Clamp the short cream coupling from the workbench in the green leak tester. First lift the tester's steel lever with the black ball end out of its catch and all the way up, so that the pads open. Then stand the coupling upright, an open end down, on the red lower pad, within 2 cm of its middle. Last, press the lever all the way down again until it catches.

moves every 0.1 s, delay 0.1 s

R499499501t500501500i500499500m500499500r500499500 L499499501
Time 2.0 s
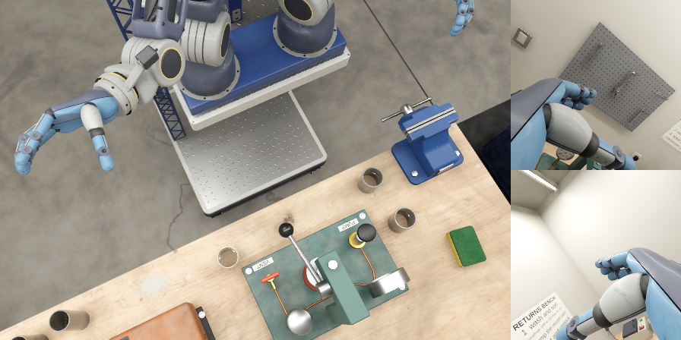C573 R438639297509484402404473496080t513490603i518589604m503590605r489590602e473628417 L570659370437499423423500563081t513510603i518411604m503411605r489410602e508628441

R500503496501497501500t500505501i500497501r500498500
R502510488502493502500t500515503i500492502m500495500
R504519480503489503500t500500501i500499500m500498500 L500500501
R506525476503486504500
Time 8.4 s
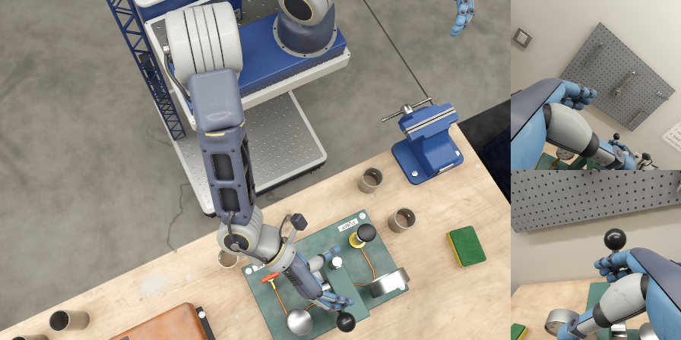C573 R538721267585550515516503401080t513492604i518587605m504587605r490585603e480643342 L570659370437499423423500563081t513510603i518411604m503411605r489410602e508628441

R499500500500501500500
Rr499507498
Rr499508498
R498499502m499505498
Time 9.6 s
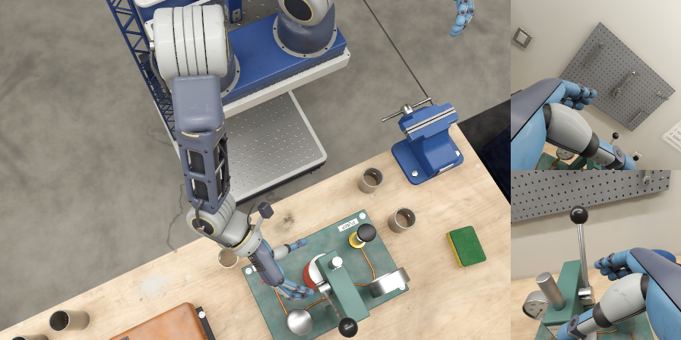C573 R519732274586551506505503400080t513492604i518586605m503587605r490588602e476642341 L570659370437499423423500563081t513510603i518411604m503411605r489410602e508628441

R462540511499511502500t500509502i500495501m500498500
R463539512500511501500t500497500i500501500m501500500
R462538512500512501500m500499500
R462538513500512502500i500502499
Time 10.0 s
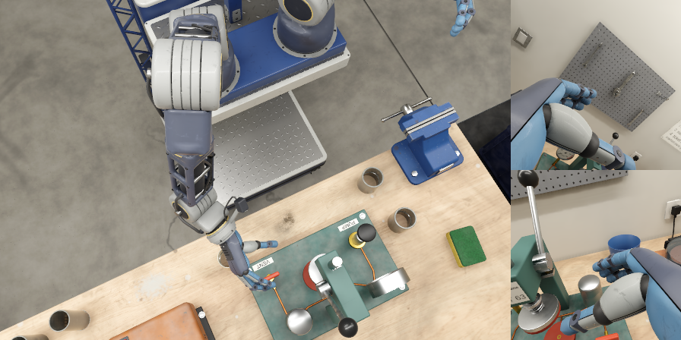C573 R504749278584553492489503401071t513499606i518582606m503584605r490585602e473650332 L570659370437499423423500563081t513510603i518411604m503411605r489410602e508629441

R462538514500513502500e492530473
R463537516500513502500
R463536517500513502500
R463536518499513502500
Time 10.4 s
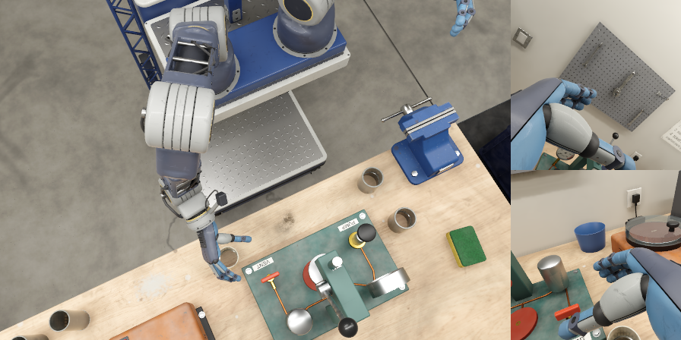C573 R487766283580555476470502405076t513495605i518583605m503583605r490584602e469663321 L570659370437499423423500563081t513510603i518411604m503411605r489410602e508628441

R466536519499513502500
R471534519500512502500
R480528517500507501500e489537485
R488521513500503500500
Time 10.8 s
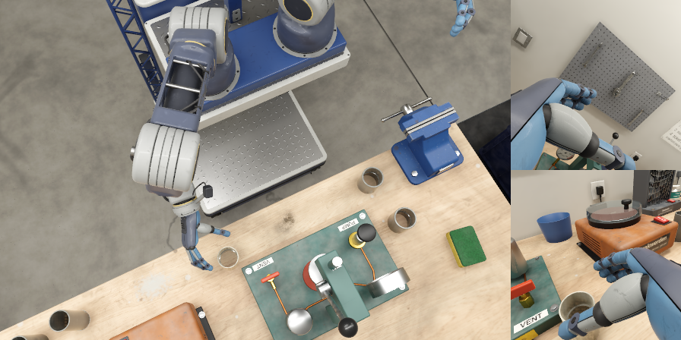C573 R473781289572557462453500412076t513495605i518583605m503583605r490584602e461680311 L570659370437499423423500563081t513510603i518411604m503411605r489410602e508628441

R495511507
hold
R500499501
hold
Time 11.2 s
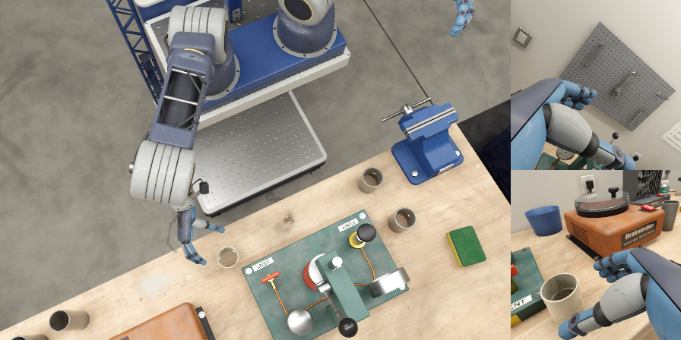C573 R470787293571557460451500413076t513495605i518583605m503583605r490584602e459688309 L570659370437499423423500563081t513510603i518411604m503411605r489410602e508628441

R501500500t500502500i500499500r500498500
R507506496t500504501i500496501m500498500
R514512491t500502500i500498500
R520516487t500504500i500497500
R522517486t500501499i500497500m500495500r500496500
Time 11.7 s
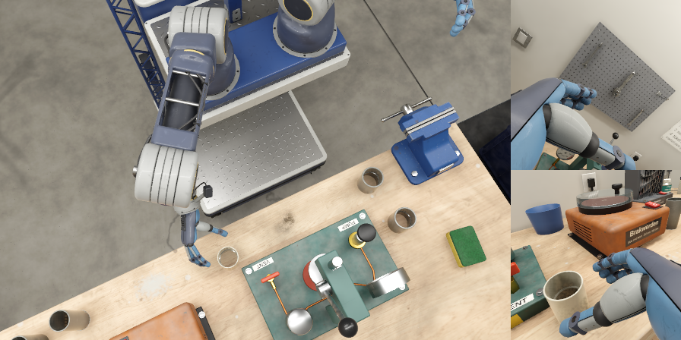C573 R473790291571557460451500413071t513498605i518581606m503582605r490583602e461690308 L570659370437499423423500563081t513510603i518411604m503411605r489410602e508628441

R519515490t500509499i500488500m500488500r500489500
R513510493t500509499i500488500m500488500r500489500
R506505497t500511500i500489500m500489500r500489500
Rt500504500i500495500m500495500r500496500
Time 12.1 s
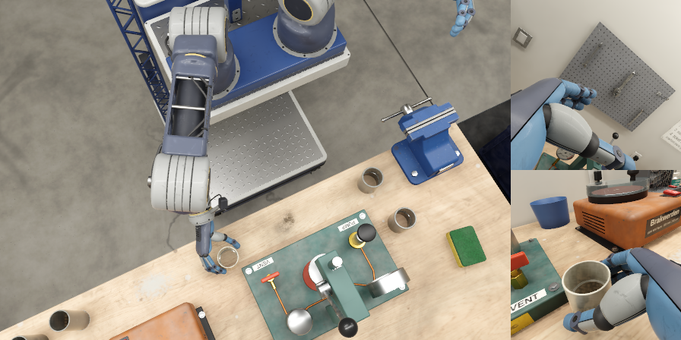C573 R480797285571557460451500413053t513505605i518571606m503572605r490574602e465695306 L570659370437499423423500563081t513510603i518411604m503411605r489410602e508628441

Ri500499500m500499500r500493500
Rt500508500i500497500
Rt500514499i500494499m500497499
R500499501t500516498i500493499r500498499
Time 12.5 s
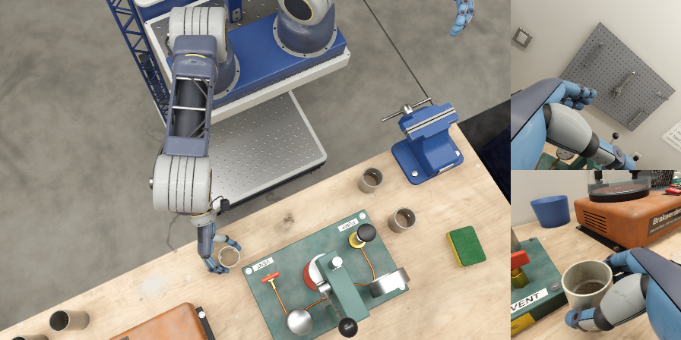C573 R481797285571557460451500413049t514507605i518567606m503569605r490567603e466696306 L570659370437499423423500563081t513510603i518411604m503411605r489410602e508628441

R500497501t499516498i500492499m500495499
R499488504
R501477507
R513473511500497500500r500498500e512476508
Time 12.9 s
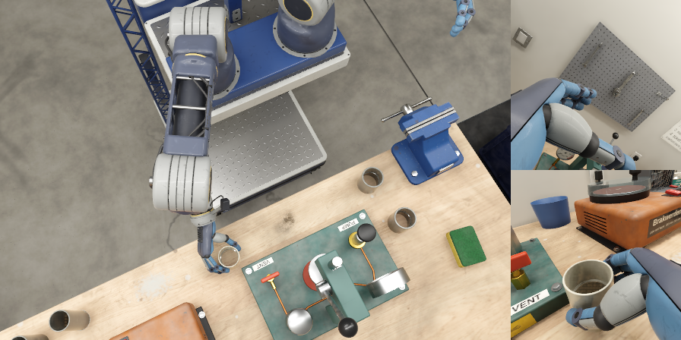C573 R481795286571557460451500413046t513509604i518567605m503569605r490568602e466694307 L570659370437499423423500563081t513510603i518411604m503411605r489410602e508628441

R528475513500494500500
R541482510500492500500
R547488506500491500500
R550493503500491500500
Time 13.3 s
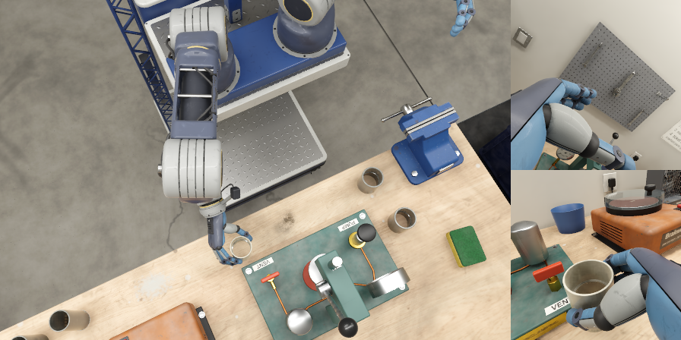C573 R491786290574557465457500410046t513509604i518567605m503569605r489568602e473684310 L570659370437499423423500563081t513510603i518411604m503411605r489410602e508629441

R549494502499491500500
R547495502500492500500
R543496501500493500500e527494508
R535497501500494499500
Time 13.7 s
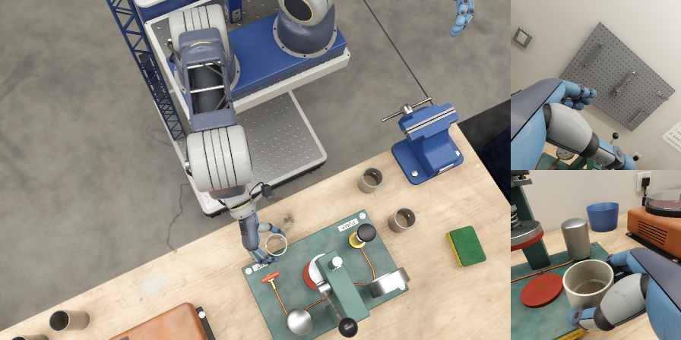C573 R512784291578558475469500405046t513509604i518567605m503569605r489568602e484680313 L570659370437499423423500563081t513510603i518411604m503411605r489410602e508629441

R524498500500496499500
R512499501500498500500
hold
R500499501
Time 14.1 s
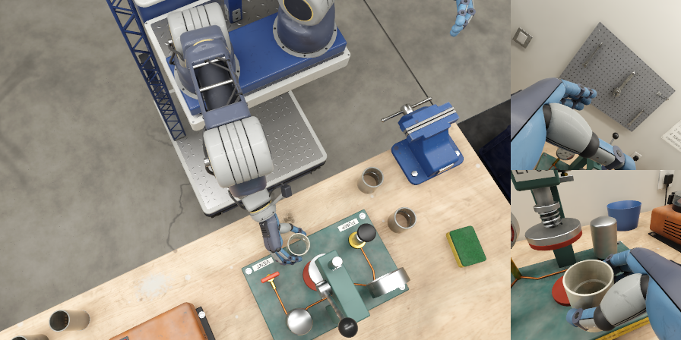C573 R524783291579557480475500403046t513509604i518567605m503569605r489568602e491679315 L570659370437499423423500563081t513510603i518411604m503411605r489410602e508628441

L499499501
R501499499
R507500492
R514502484
R520503477
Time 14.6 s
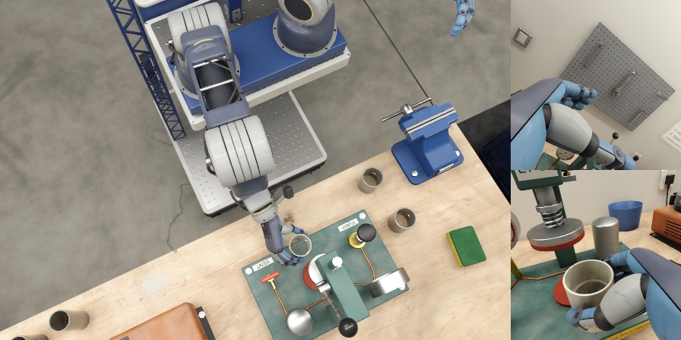C573 R525783289579557480475500403046t513509604i518567605m503569605r489568602e491679315 L570659370437499423423500563081t513510603i518411604m503411605r489410602e508628441

R523504474
R520503476
R515503482
R510506489
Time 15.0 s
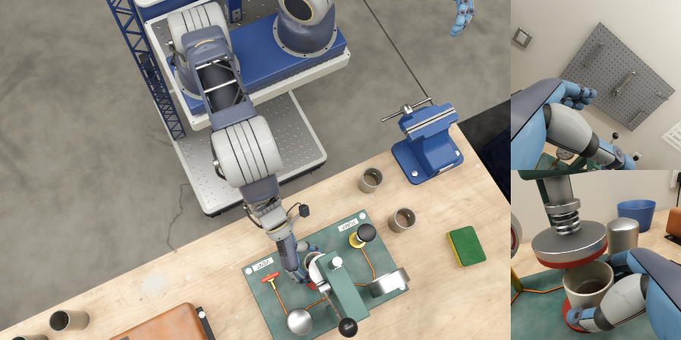C573 R534785279580557480475500403046t513509604i518567605m503569605r489568602e494680315 L570659370437499423423500563081t513510603i518411604m503411605r489410602e508628441

R506508494t500511499i499494499m500496500
R503505497t500504500i500498500m500499500r500499500
Rt500499500i500501500m500501500r500501500
Rt500497500i500503500m500503500r500504500
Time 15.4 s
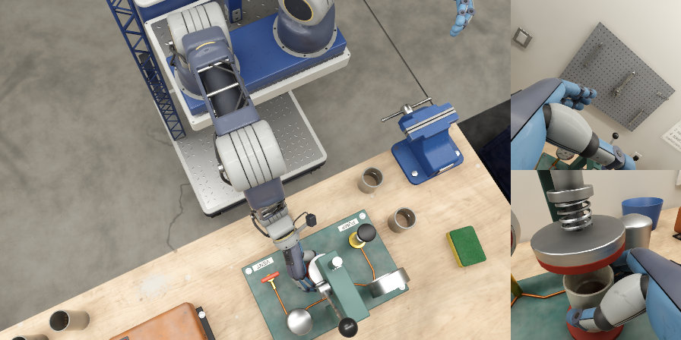C573 R537788275579557480475500403047t513508604i517567605m503569605r489568602e496683315 L570659370437499423423500563081t513510603i518411604m503411605r489410602e508628441

Rt500495500i500505500m500505500r500506500
Rt500493500i500510500m500507500r500508500
Rt500496500i500507500m500505500
Rm500502500
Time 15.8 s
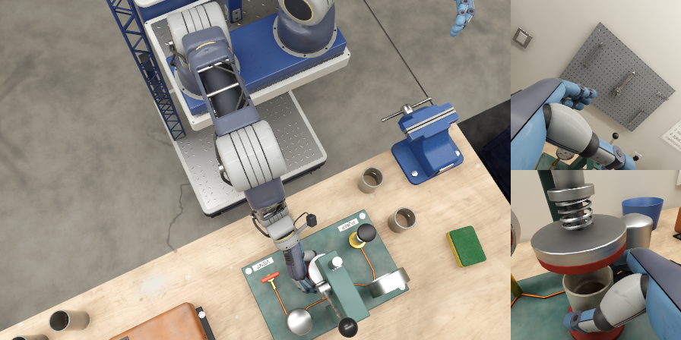C573 R537788275579557480475500403058t513503605i518573605m503574605r489574602e496684315 L570659370437499423423500563081t513510603i518411604m503411605r489410602e508628441

hold
hold
R490495503t500491499i500508500m500510500r500510500
R479490506t500491500
R469483507i500507500e483483502
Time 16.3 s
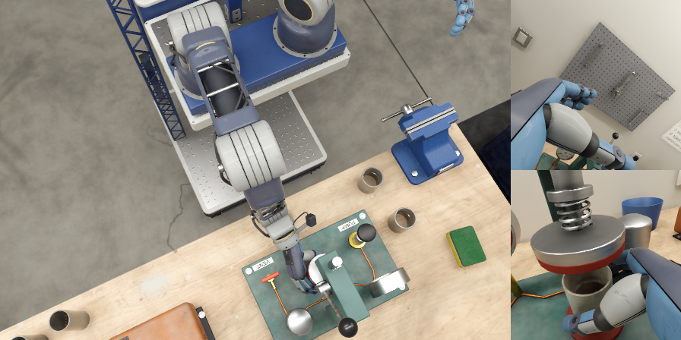C573 R536787276579557480475500403066t513500604i518579606m503579605r489579602e495683315 L570659370437499423423500563081t513510603i518411604m503411605r489410602e508628441

R466476506500498499500i500503500e478477504
R472469498500492497500
R482464489499486495500
R491462483499483494500
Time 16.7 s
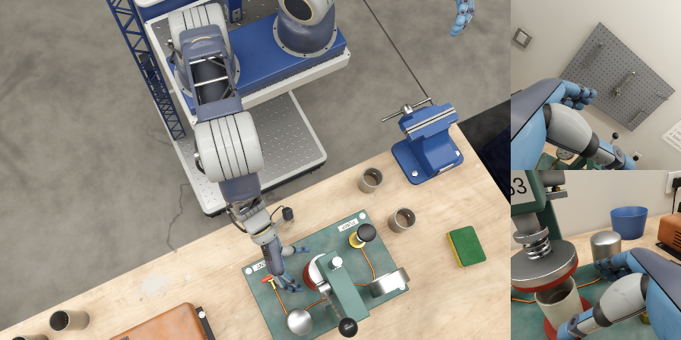C573 R524778277581556483480501402080t513492604i518586605m503586605r489587602e485674316 L570659370437499423423500563081t513510603i518411604m503411605r489410602e508628441

R495462481499482494500
R498463479499482494500
R501464479499482494500
R502464479499482494500e488496503
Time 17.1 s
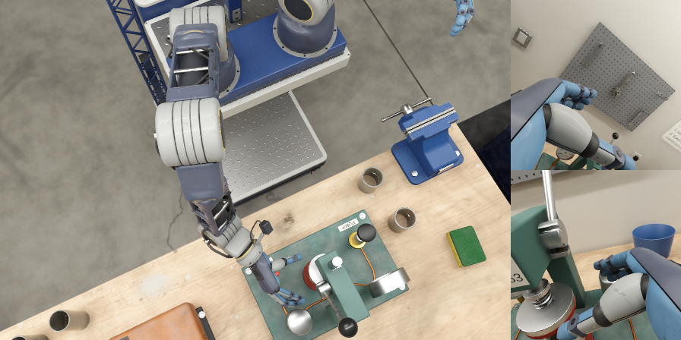C573 R521762269588548504505500400080t513492604i518585606m503586605r489587602e472666319 L570659370437499423423500563081t513510603i518411604m503411605r489410602e508628441

R503463480500482494500
R504463482500482494500
R505463483499483494500
R506464485499483494500
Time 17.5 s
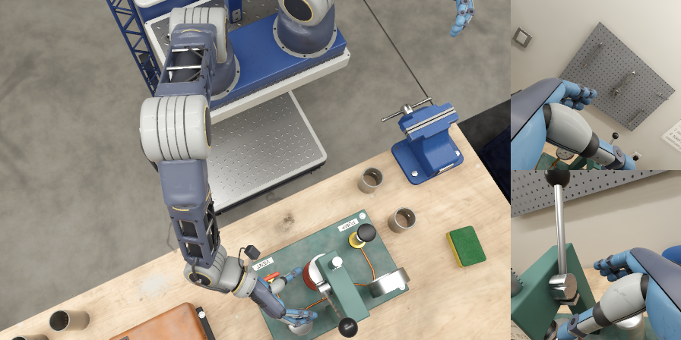C573 R523747261587541527531498405080t513492604i518585606m503586605r489587602e468665319 L570659370437499423423500563081t513510603i518411604m503411605r489410602e508629441

R506465487499484494500
R505468491500489496500
R504472495500495498500
R502482499
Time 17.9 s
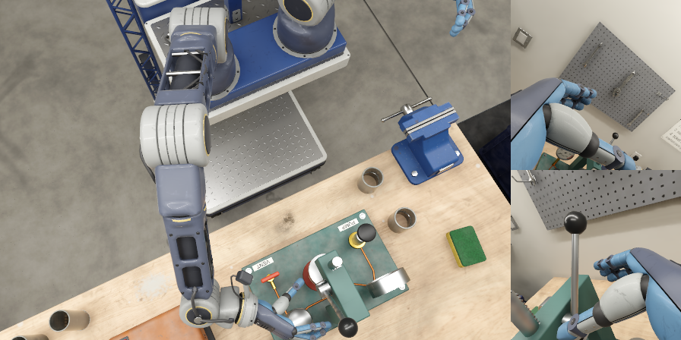C573 R525732255582535545550494414080t513492604i518585606m503586605r489587602e467668318 L570659370437499423423500563081t513510603i518411604m503411605r489410602e508629441

R501493501
hold
hold
hold
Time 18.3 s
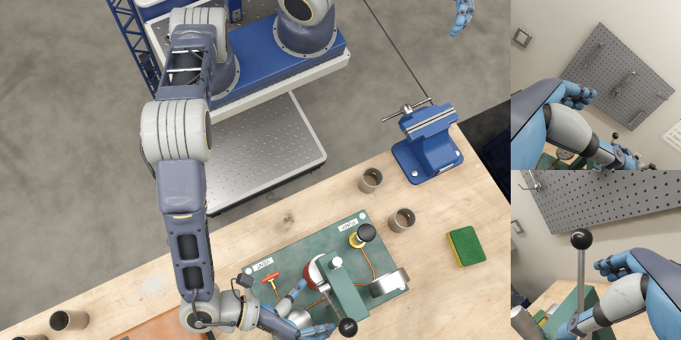C573 R526728255582534546551494414080t513492604i518585606m503586605r489587602e468666319 L570659370437499423423500563081t513510603i518411604m503411605r489410602e508629441

hold
R513503502
R525506504
R527505508
R519500513
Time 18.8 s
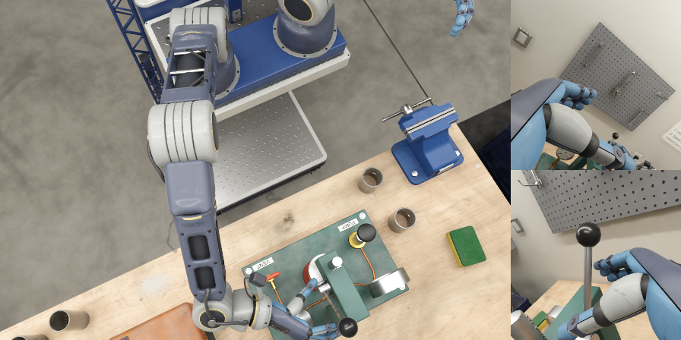C573 R533730256582534546551494414080t513492604i518585606m503586605r489587602e470667318 L570659370437499423423500563081t513510603i518411604m503411605r489410602e508629441

R505489522499501500500
R492480532498502502500
R483479542498503502500
R480485549498503502500
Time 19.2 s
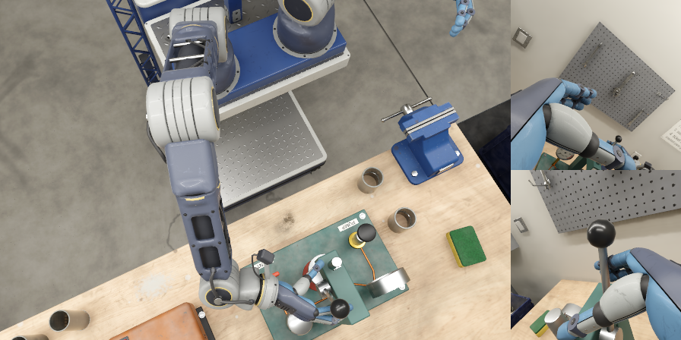C573 R533725266582536544549493413080t513492604i517586605m503586605r489587602e471659324 L570659370437499423423500563081t513510603i518411604m503411605r489410602e508629441

R479497552498503503500i501501500
R479507552497503503500
R480519549497503503500
R481528544498503503500
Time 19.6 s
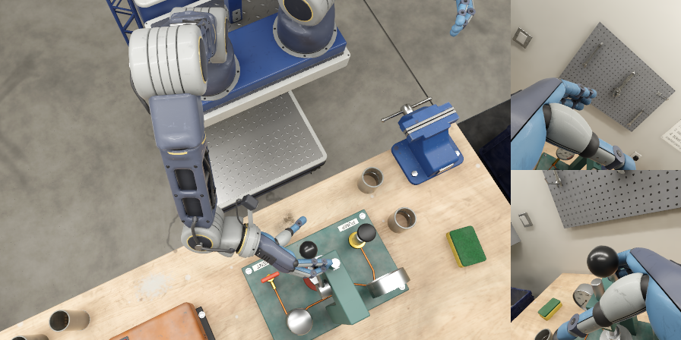C573 R525725287583541538545491411080t513492604i518587605m503586605r489589602e468646337 L570659370437499423423500563081t513510603i518411604m503411605r489410602e508629441

R484536536498503503500
R488539529498503503500r499496501
R492537520500503503500r498493502
R494531513501502503500r498491503
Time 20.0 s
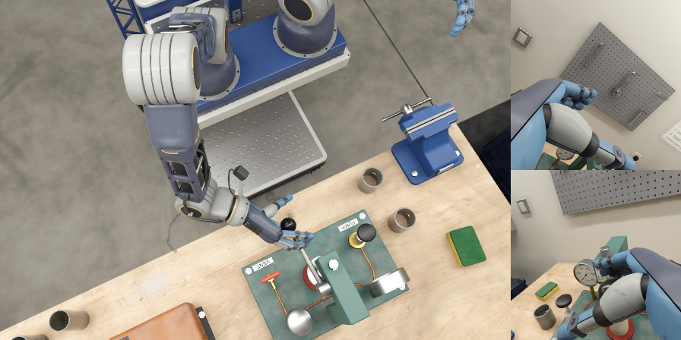C573 R519740301583545532541489409080t513492604i518587605m504587605r493593600e465647335 L570659370437499423423500563081t513510603i518411604m503411605r489410602e508629441

R496526507501502502500r495489503
R498522505r494488503
R498515503m499500500r493488503
Rr496493502
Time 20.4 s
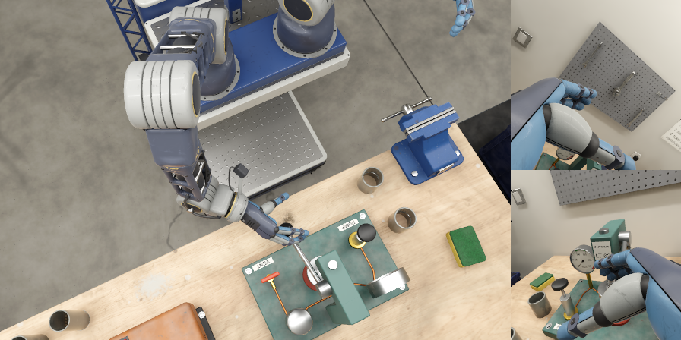C573 R518750303583547530540489409080t513493604i518587605m504586605r493587601e464654328 L570659370437499423423500563081t513510603i518411604m503411605r489410602e508629441

Rr494493502
Rr493493502
R500502501
R499492501r492493502
R495480500r493494502
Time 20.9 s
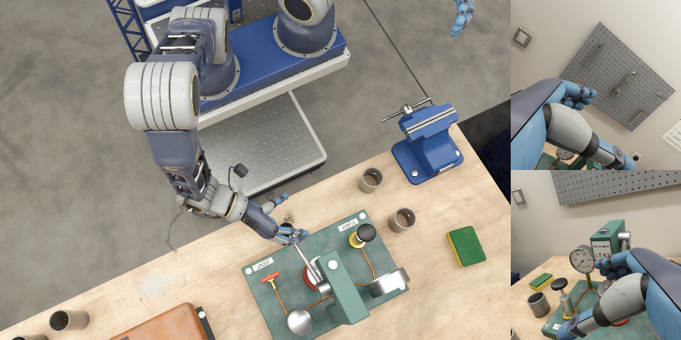C573 R518749303583547530540488409080t513493604i518587605m504586605r492586602e464654328 L570659370437499423423500563081t513510603i518411604m503411605r489410602e508629441

R484471498r494496502
R473468497r500503500
R466472497r503506499
R464478497r504506498
